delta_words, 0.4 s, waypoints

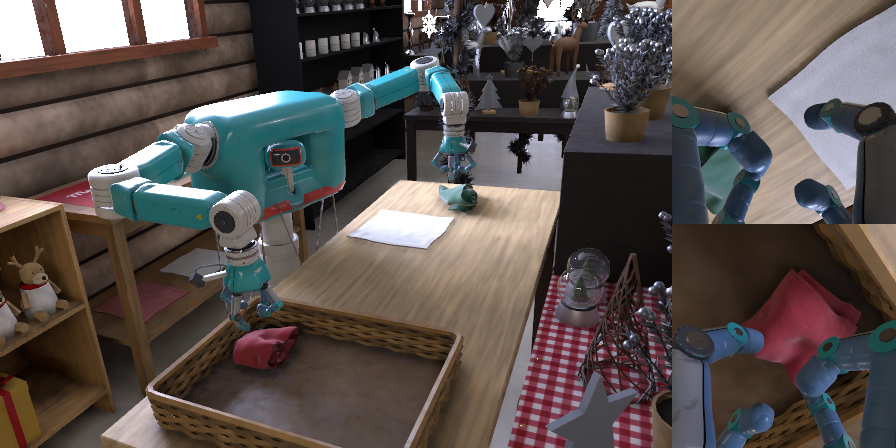R -190 536 920, 3 100 4, 43 -5 90, 38, tips 0 -27 120, 19 0 91, 0 24 123, -19 0 91. L 318 493 1605, 0 100 0, -36 0 -93, 37, tips 0 27 120, 19 0 91, 0 -23 123, -19 0 91. Base. Camera 1445, -2 36 93, 100 7 0

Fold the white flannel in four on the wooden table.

R right 3 up 41 away 8 tipaway 2 tipright 1 close 1t500500500i500500500m500500500r500500500 L right 0 close 1t500499500i500500500m500500500r500500500 B500500500
